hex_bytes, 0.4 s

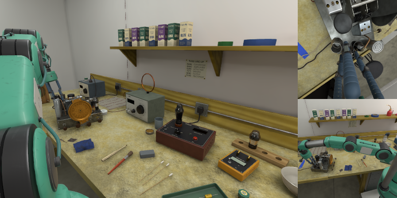R -644 353 1060, 23 97 -2, 81 -21 -55, 47. Camera 505, 0 31 95, 100 0 0

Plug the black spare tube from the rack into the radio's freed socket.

7F77F7845800800800BA0
